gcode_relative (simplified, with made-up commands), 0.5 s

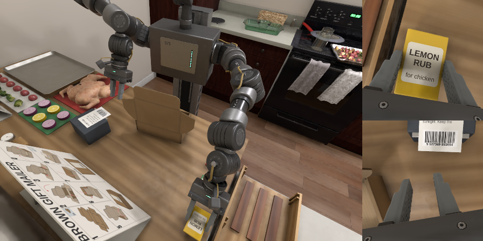R 519 -134 144, 39 -3 -92, -6 -100 1, 30. L 825 362 40, 56 -7 -83, -12 -99 0, 55. Base. Camera 1010 339 642, -67 -22 -71, -37 93 6

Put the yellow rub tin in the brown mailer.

T2 G91 G1 X-0.2 Y-0.1 Z54.7 A0.0 B0.0 C0.0 S45.0
